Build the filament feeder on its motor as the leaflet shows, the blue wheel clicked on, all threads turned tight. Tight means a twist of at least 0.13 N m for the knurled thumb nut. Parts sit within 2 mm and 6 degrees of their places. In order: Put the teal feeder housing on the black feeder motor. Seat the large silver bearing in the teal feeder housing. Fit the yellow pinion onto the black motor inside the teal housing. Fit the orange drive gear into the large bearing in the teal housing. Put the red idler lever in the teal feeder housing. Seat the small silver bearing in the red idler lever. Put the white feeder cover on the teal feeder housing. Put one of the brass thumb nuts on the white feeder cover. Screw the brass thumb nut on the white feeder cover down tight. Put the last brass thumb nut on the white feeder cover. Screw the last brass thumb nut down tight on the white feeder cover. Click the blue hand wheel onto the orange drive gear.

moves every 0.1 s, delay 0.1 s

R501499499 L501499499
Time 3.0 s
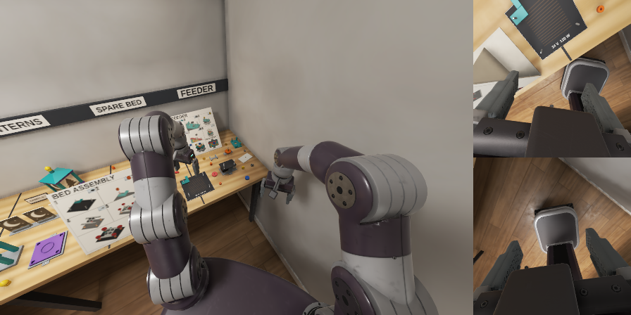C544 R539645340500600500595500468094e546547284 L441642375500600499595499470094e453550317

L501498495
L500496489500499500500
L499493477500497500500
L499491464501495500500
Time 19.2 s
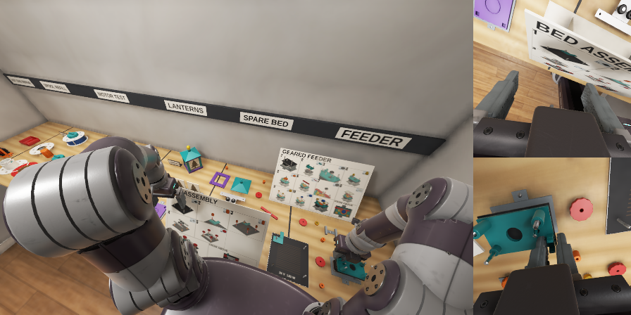C544 R601683296500600499406500533016e586559280 L438631326500600500600500491094e461535273

R500489499
R500482499
R500475499
R500472499
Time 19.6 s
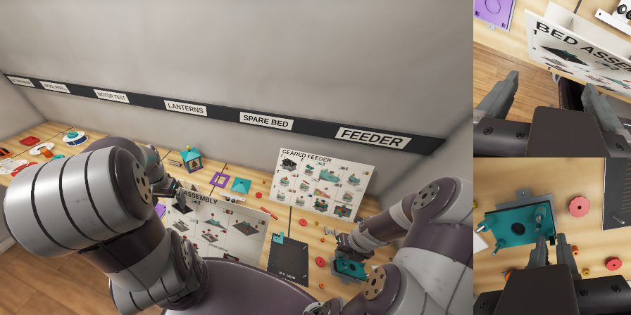C544 R601676296500600499406500533016e582554276 L438631326500600500600500491094e461535273

R501473498
R508479494
R520487487
R532494478
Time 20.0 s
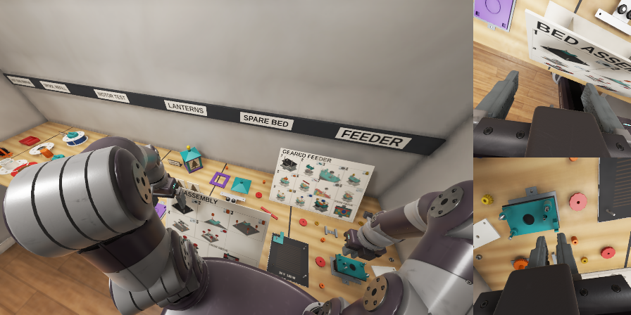C544 R606667293500600500406500533016e580549269 L438631326500600500600500491094e462535274

R542498471
R545501468
R544504467
R540512467
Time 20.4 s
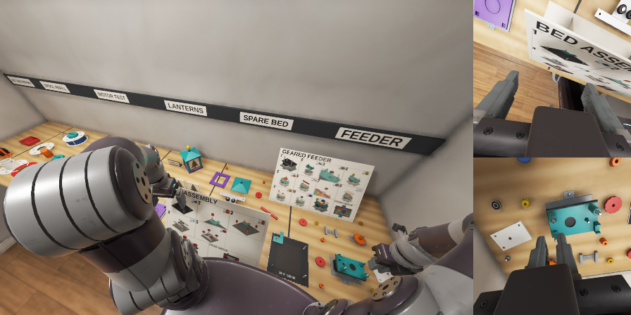C544 R624667280499600500406499533016e590551263 L438631326500600500600500491094e461535274

R536524468500499499500
R532532470
R529535472499499499500
R523529478
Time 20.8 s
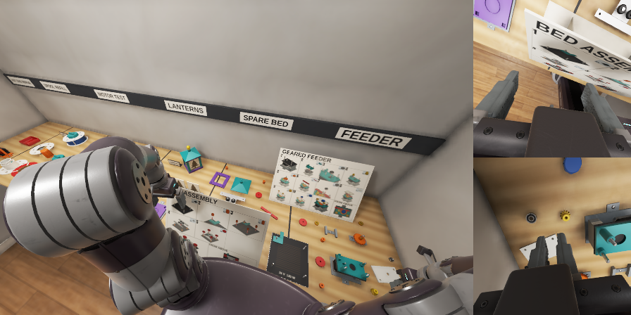C544 R638680266499600500405499532016e605562257 L438631326500600501600500491094e461535274

R515519485
R508510492500499498500
hold
hold
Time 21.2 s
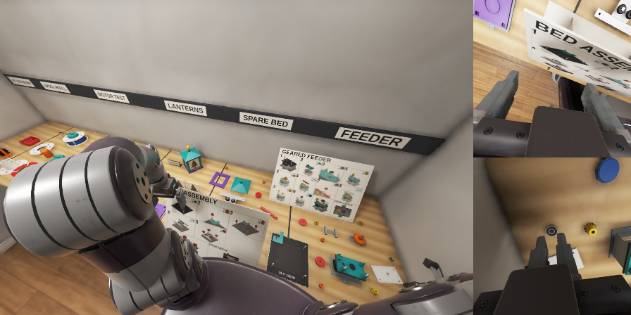C544 R643685262500600500405500531016e609566255 L438631326500600501600500491094e461535274

hold
hold
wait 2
R500500500
hold
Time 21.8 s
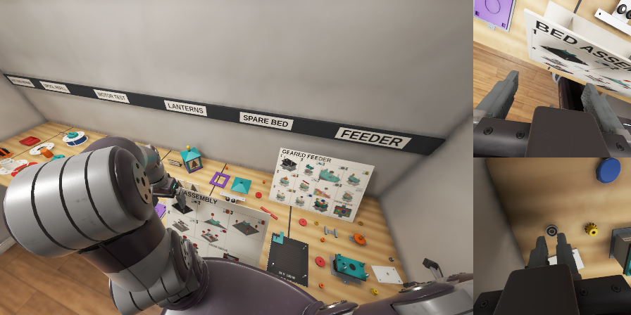C544 R643686262500600500405500531016e609567256 L438631326500600501600500491094e461535274

hold
hold
R499505500500500500519
R500511501
R500517501
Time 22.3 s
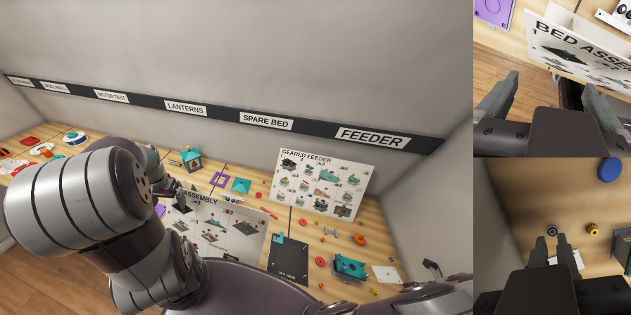C544 R643687262500600500405500531035e611569256 L438631326500600501600500491094e461535274

R500521501
R500517500
R499511500
hold
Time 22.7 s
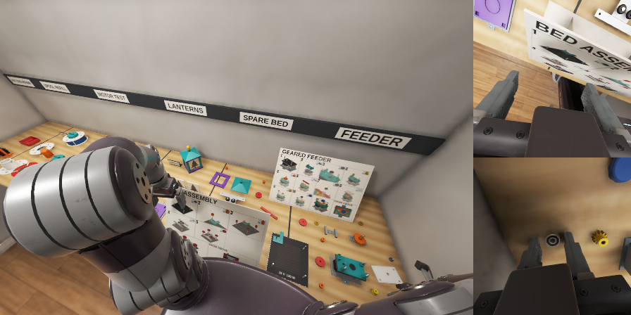C544 R643695262500600500405500531035e614575257 L438631326500600501600500491094e461535274

R499500500
hold
hold
R500499500500500500465
hold
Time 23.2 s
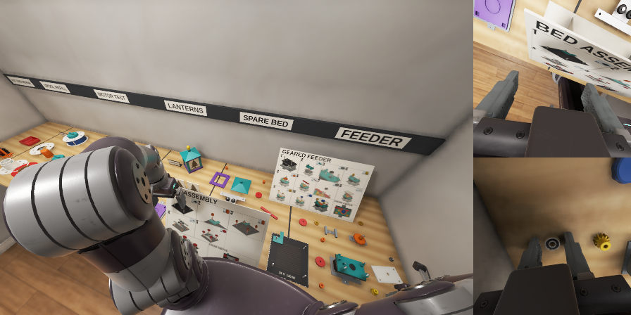C544 R643696262500600500405500531035e614575257 L438631326500600501600500491094e461535274

hold
hold
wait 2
R499492500
R498485500
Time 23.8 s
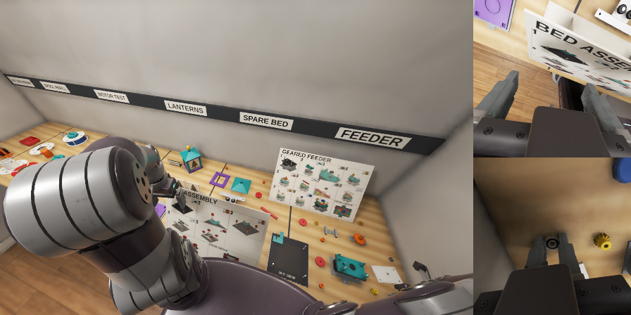C544 R643696262500600500405500531021e614574257 L438631326500600501600500491094e461535274

R497479501500496500500
R494474504500491500500
R488471509499482500500
R482469514499472500500
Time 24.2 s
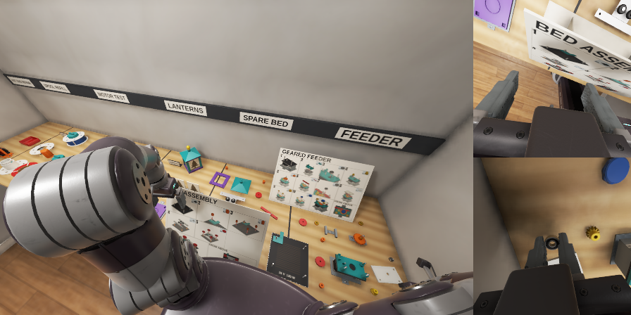C544 R641686264501600500402501521021e607565257 L438631326500600501600500491094e461535274

R479468517500467501500
R478468518500465501500
R477470518500463501500
R475473518500463501500
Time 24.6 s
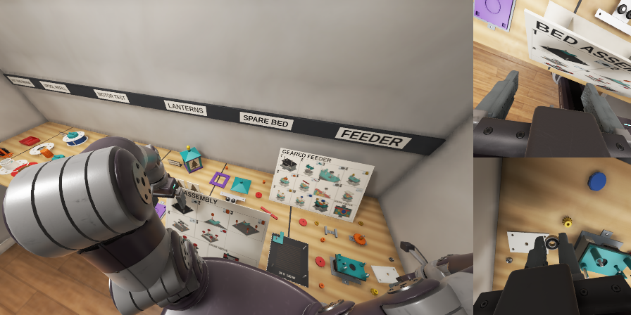C544 R633672271501600500405501470021e595554260 L438631326500600501600500491094e461535274

R472480519500464501500
R469487521500463502500
R467493521500463502500
R468498519500466501500
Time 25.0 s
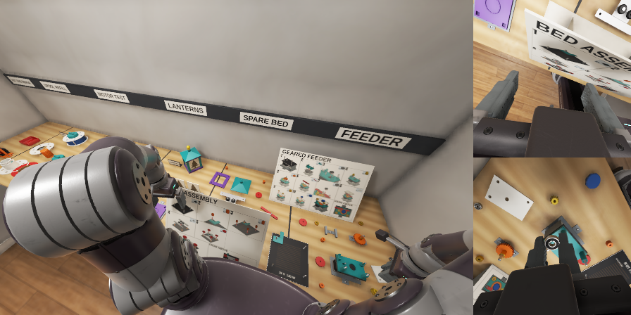C544 R621664281501600500435500424021e585548263 L438631326500600501600500491094e461535274

R474503515500474501500
R482508511501482501500
R491516505501490501500
R497523501
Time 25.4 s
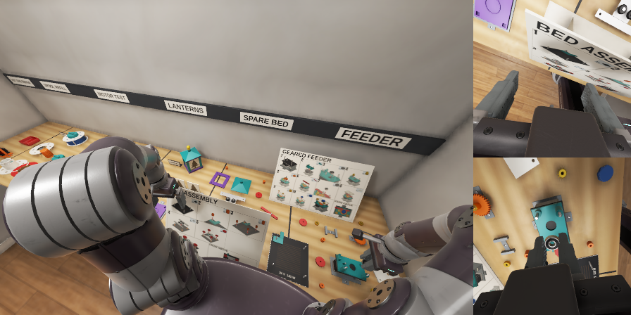C544 R611667287500600500466500406021e583550267 L438631326500600501600500491094e462535274

R500524500
R500523500
R500518500
R499513499
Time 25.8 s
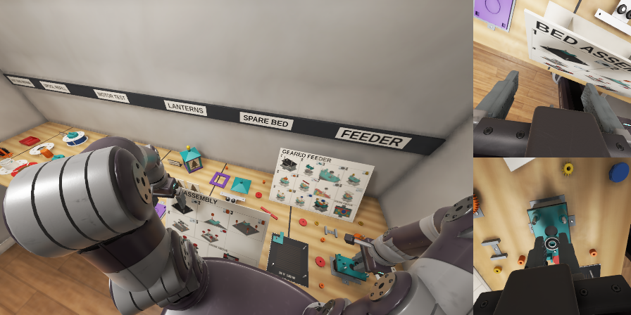C544 R610678287499600500467499406021e589556271 L438631326500600501600500491094e461535274

R500507499
R500503500
hold
hold
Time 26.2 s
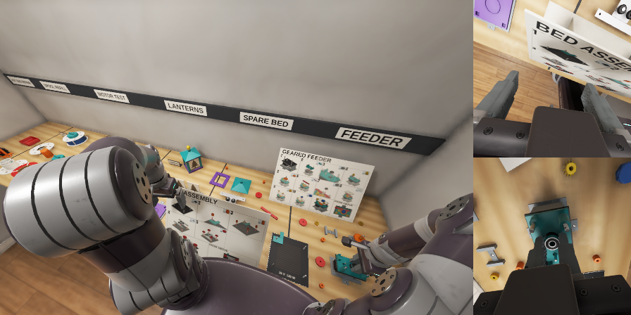C544 R611681287500600500467500406021e590558272 L438631326500600501600500491094e461535274

hold
R500501500
R500504500
R499505500
R499505500
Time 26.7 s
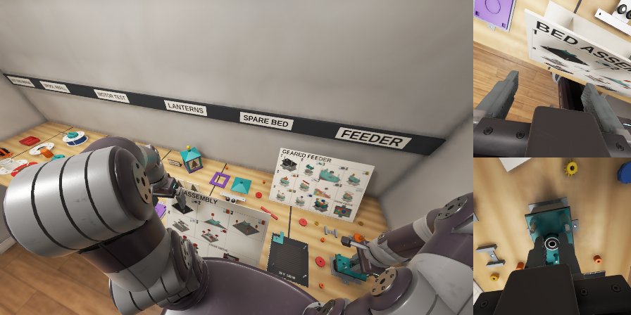C544 R611682287500600500467500406021e591559273 L438631326500600500600500491094e461535274

R500504500
R500503500
hold
hold
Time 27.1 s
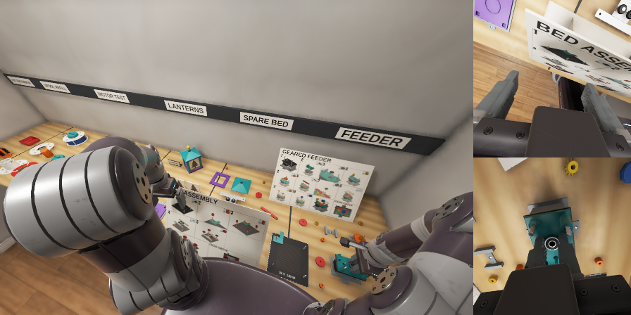C544 R611683287500600500467500406021e592560274 L438631326500600501600500491094e462535274

R500503500500500500510
R500503500500500500506
R500500500
R500498500
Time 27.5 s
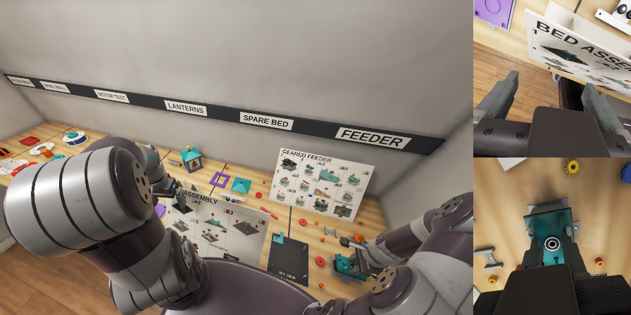C544 R611683287500600500467500406026e592560274 L438631326500600500600500491094e462535274

R500495499
R500493499
R500493499
R500495499
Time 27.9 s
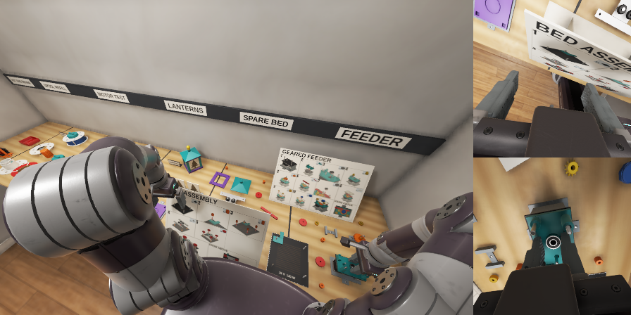C544 R611681287500600500467500406027e591558272 L438631326500600500600500491094e461535274

hold
hold
hold
R500500500500500500486
hold
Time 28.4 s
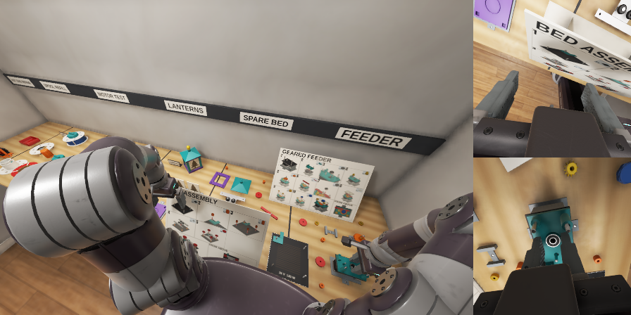C544 R611681287500600500467500406027e591558272 L438631326500600500600500491094e461535274

hold
hold
hold
R500501499
R500502499
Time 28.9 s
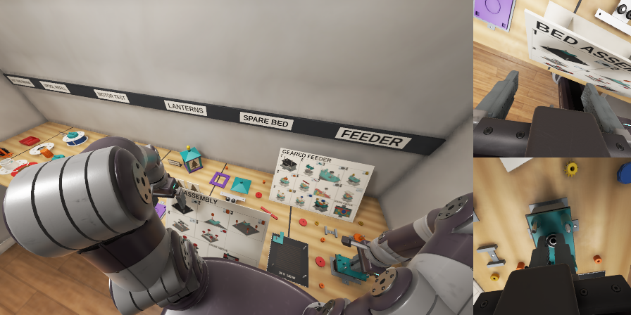C544 R611681287500600500467500406013e591558272 L438631326500600500600500491094e461535274

R500502499
R499502500
R499502500
R500505499
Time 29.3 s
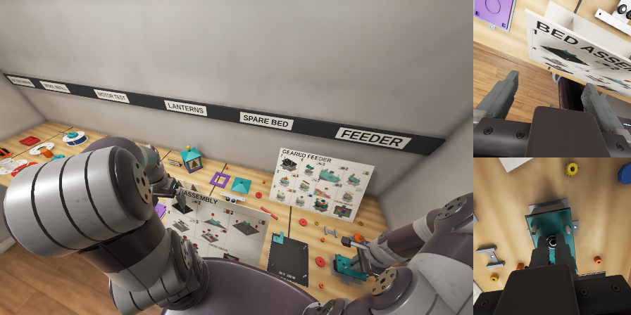C544 R611682287500600500467500406013e591558273 L438631326500600501600500491094e462535274

R500508499
R500512499
R500515500e510510509 Le500501500
R500517500
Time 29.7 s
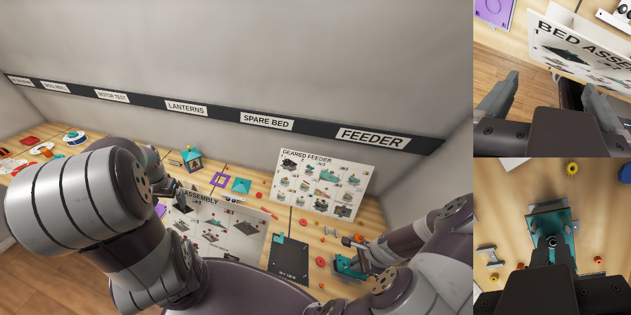C544 R612682287500600500467500406013e594559274 L438632326500600501600500491094e463536274

hold
R501517499500500500500
hold
hold
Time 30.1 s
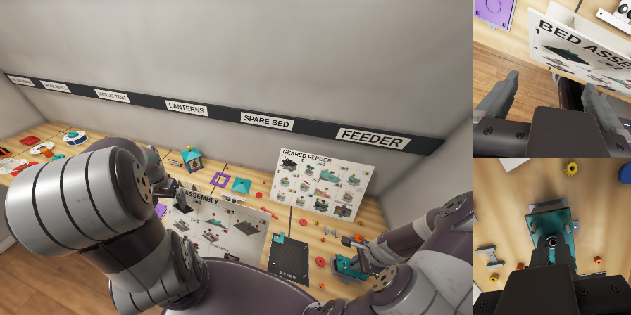C544 R612682287500600500467500406013e594559274 L438632326500600501600500491094e463536274

hold
hold
R501519500
R501520500
R503501501500500500500
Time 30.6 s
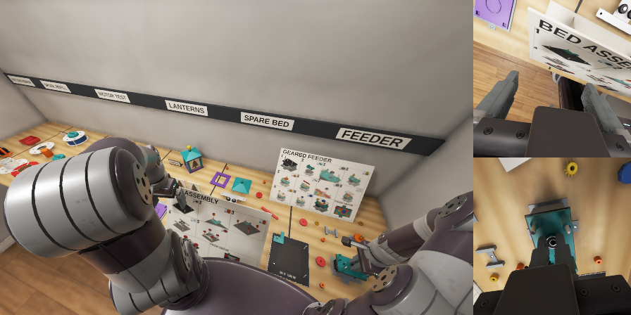C544 R613682288500600500467500406013e594559274 L438632326500600501600500491094e463536274

hold
R502502501
L499500499
hold
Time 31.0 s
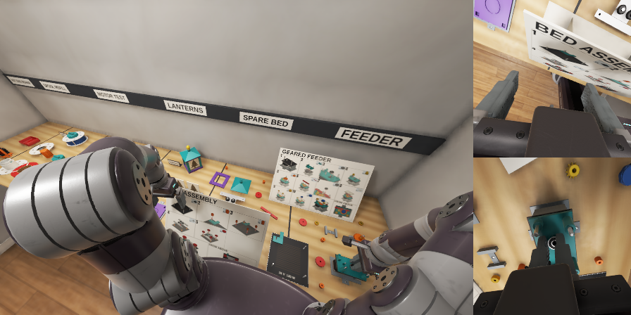C544 R611681287499600499467499406013e592558273 L438631326500600501600500491094e461536273

R499501500500500500519
R500501500
R499500498
R498498498500500499500
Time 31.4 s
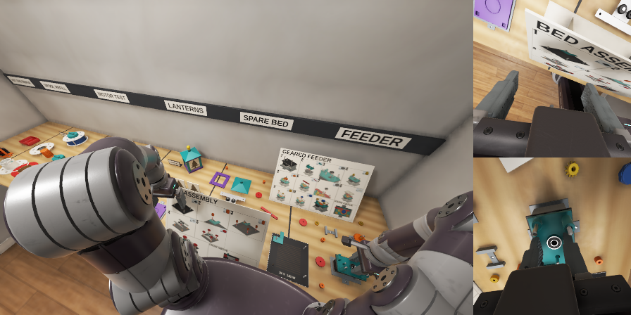C544 R611682287499600499467499406032e592558273 L438631326500600500600500491094e461536273

R497498498
hold
R499500499
R500502500
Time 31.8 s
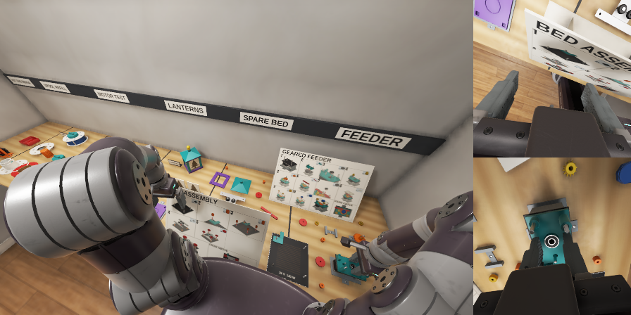C544 R611681287500600499467499406032e592558273 L438631326500600500600500491094e462536274

R500503500
R499504500
R499504499
hold
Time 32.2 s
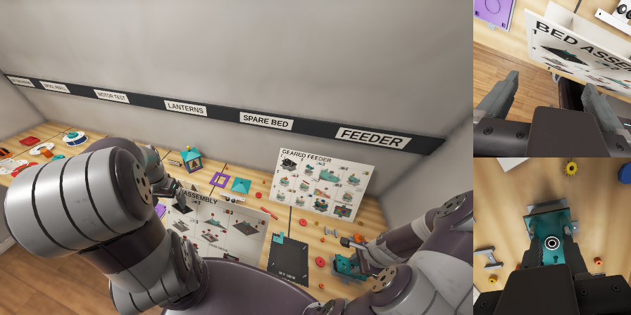C544 R610683287500600499467499406032e592559274 L438631326500600500600500491094e461536273

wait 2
R500500500
hold
R500501499
hold
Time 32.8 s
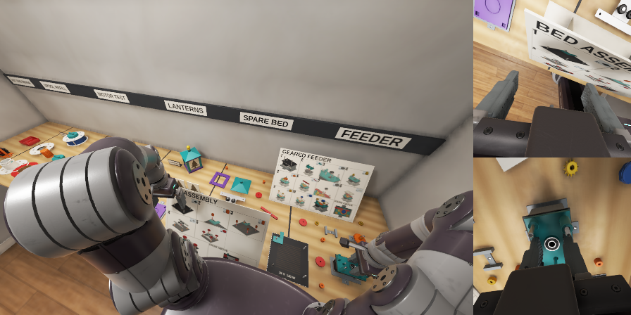C544 R611683287500600500467500406032e593559274 L438631326500600500600500491094e461536274

hold
hold
R500500499
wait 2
R500499499500500499468
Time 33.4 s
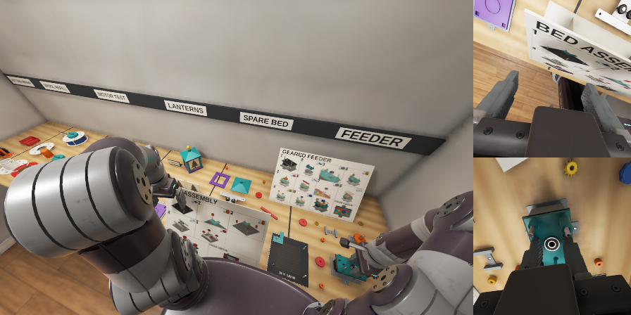C544 R611683286500600500467500406032e593559274 L438631326500600500600500491094e461536273

hold
R499500499
hold
hold
hold
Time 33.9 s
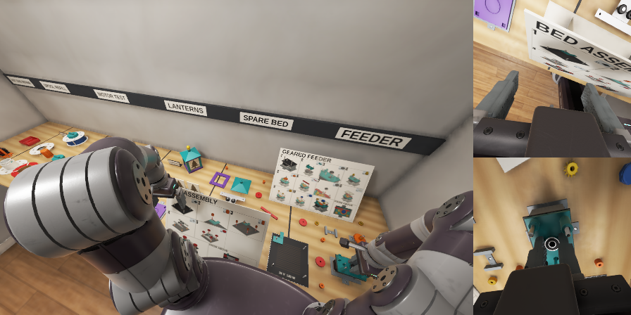C544 R611683286501600500467500406021e592559274 L438631326500600500600500491094e461536273

R500501499
R500502499
hold
R501503499
hold
R502503499
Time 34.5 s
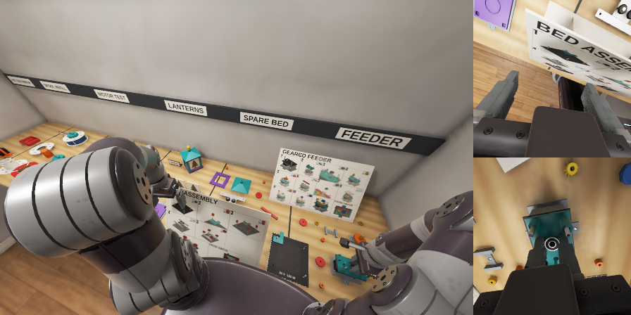C544 R611683287501600500467500406021e593559274 L438632326500600500600500491094e462536274

R502504499
R501505499
hold
R500506499
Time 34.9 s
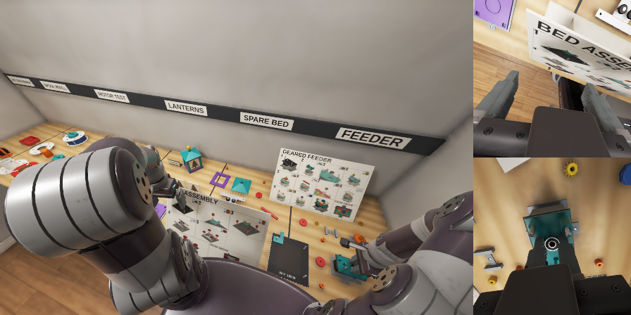C544 R611683287501600500467500406021e593560274 L438632326500600501600500491094e462536274

hold
hold
R500503499
R500500499
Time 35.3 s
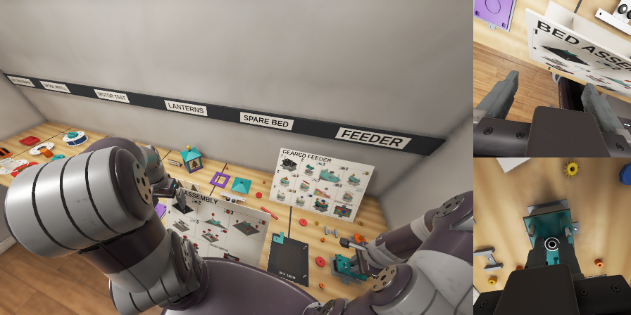C544 R611683287501600500467500406021e593559274 L438632326500600500600500491094e462536274

hold
R501499499
hold
R501499499500500500500
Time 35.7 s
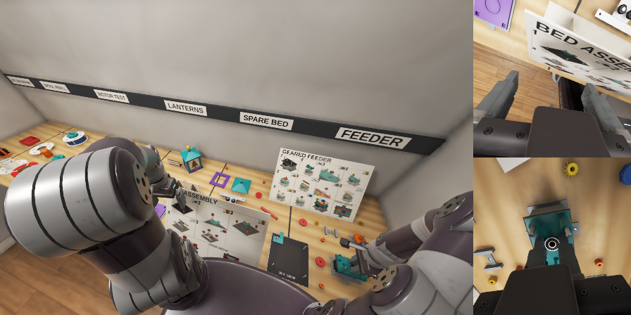C544 R611683286500600500467500406021e593559274 L438631326500600500600500491094e462536273

hold
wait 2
R500498499
R500495499
R500494499
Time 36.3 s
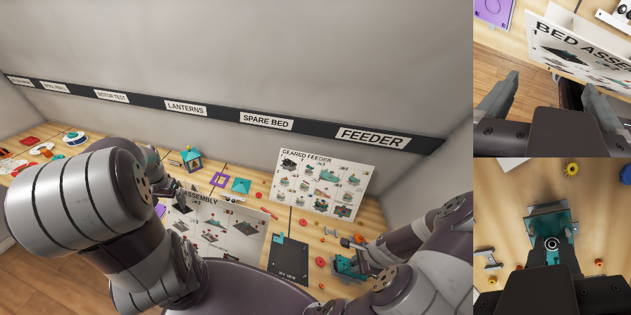C544 R611683286500600500467500406021e592559273 L438631326500600500600500491094e461536273

R500495499
R500496499
hold
hold
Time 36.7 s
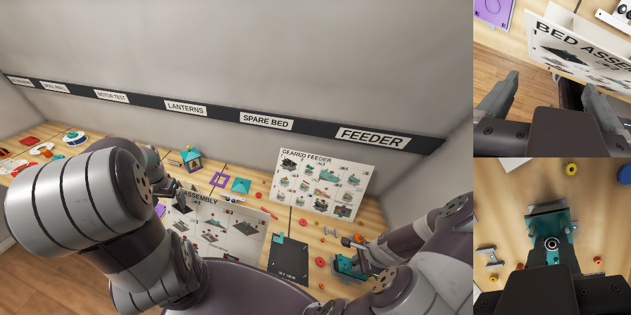C544 R611681286500600500467500406021e591558273 L438631326500600500600500491094e461536273

hold
R499501499
R499504499
R499504499
R499503499
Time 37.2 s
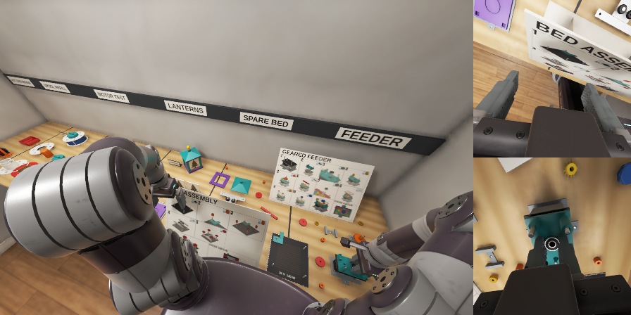C544 R611682286501600500467500406021e592559273 L438631326500600500600500491094e461536273

R499502499
R499502499
hold
hold
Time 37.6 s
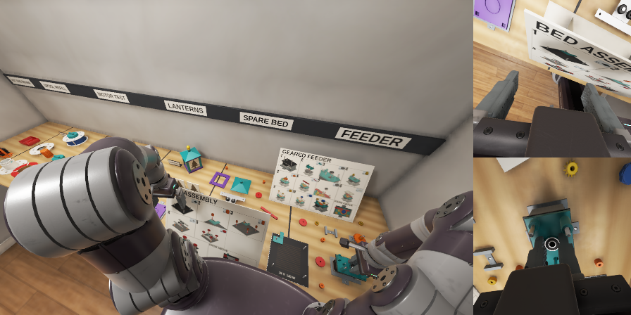C544 R611683287501600500467500406021e592559274 L438631326500600500600500491094e461536274

R500500499500500500510
R500500499500500500507
hold
hold
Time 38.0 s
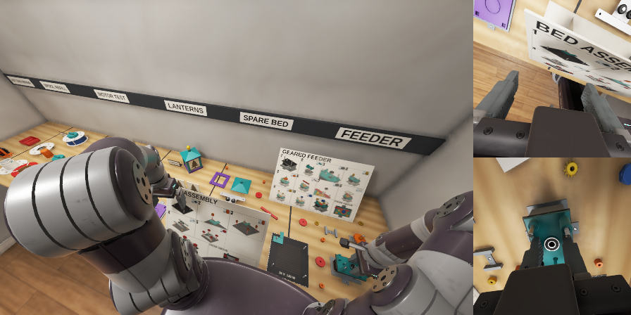C544 R611683286501600500467500406031e593559274 L438631326500600500600500491094e461536274

hold
R500499500
R500498500
R499497500
R499497499
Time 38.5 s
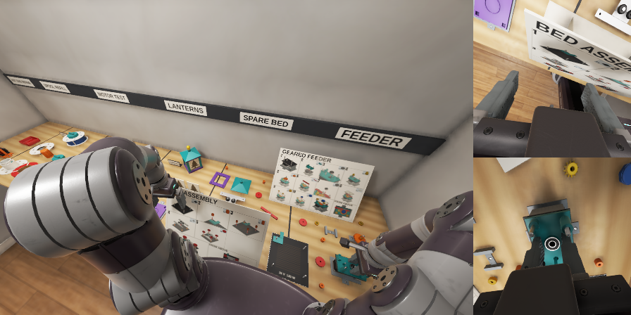C544 R611683287501600500467500406028e592559274 L438631326500600500600500491094e461536274

hold
hold
hold
R500498500
R499496500
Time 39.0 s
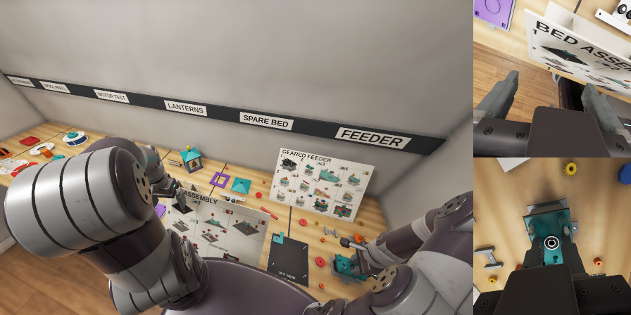C544 R611682286501600500467500406028e592558273 L438631326500600500600500491094e461536274

R499495500
R499496500
hold
hold
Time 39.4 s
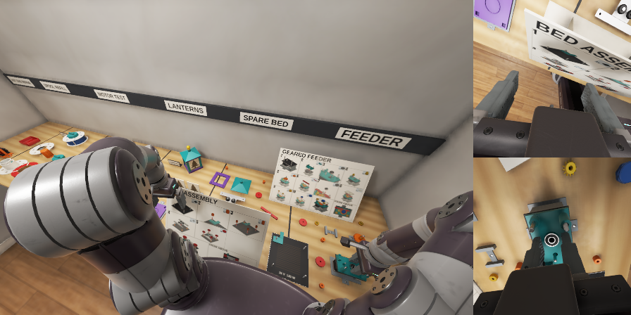C544 R610681287501600500467500406028e591557273 L438631326500600500600500491094e461536274

hold
R500499500500500500485
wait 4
R500500499
R500501499
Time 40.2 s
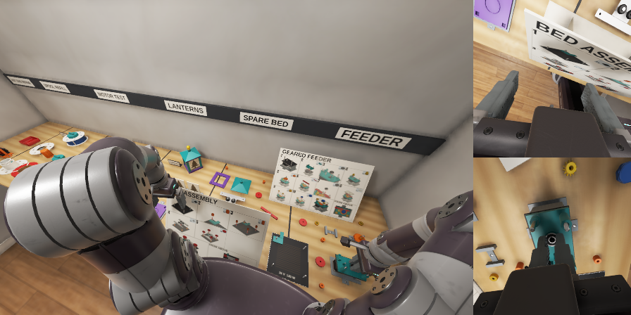C544 R610681287500600500467500406013e591557273 L438631326500600500600500491094e461536274

R500502500
R499503500
R499503499
R500504499
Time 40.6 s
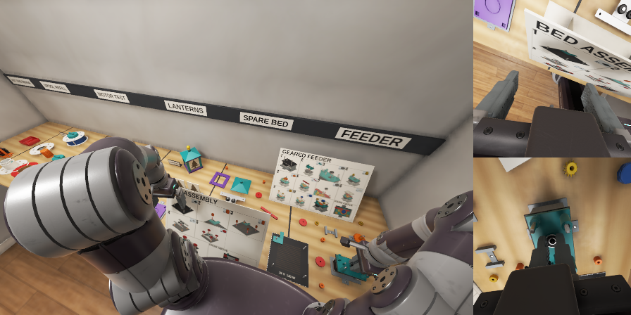C544 R611682287501600500467500406013e591558273 L438631326500600501600500491094e462536274

R501504499
R502504499
R503504499
R503504499
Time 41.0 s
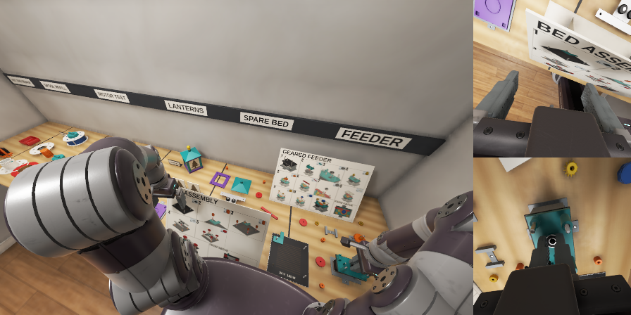C544 R611682287500600500467500406013e592558273 L438632326500600500600500491094e462536274

R502505499
R502507499
R500506499
R499506499
